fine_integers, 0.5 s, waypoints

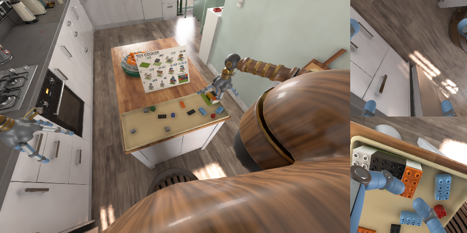R 518 -575 88, 1 0 -100, -87 50 -1, 26, tips 0 -22 163, 146 0 157, 0 24 163, -143 0 160. L 579 502 163, 0 0 -100, 0 -100 0, 195, tips 0 110 179, 110 0 179, 0 -110 179, -110 0 179. Camera 98 -29 766, 48 -22 -85, -42 -91 0
51807,-57491,8794,-15757,27113,-56,2600,0,-2202,16297,14610,-2,15731,-24,2358,16296,-14321,-17,16016,57938,50237,16271,-31406,-6,43,19540,0,10972,17885,10973,3,17884,1,-10972,17885,-10983,3,17879

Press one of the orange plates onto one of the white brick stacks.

51747,-57462,8382,-12866,28618,-32,879,0,-1280,16293,14572,-2,15689,-23,1410,16279,-14625,-17,15792,57897,50257,16288,-31409,-5,23,19540,0,10972,17885,10973,3,17884,0,-10972,17885,-10983,3,17879
